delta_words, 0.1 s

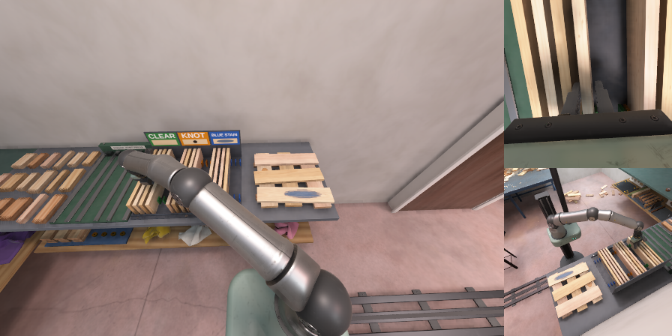R -457 659 499, -7 96 27, 100 6 4, 21. Base. Camera 738, 0 74 67, 100 0 0

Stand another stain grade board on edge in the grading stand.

R up 3 open 9 B500500500
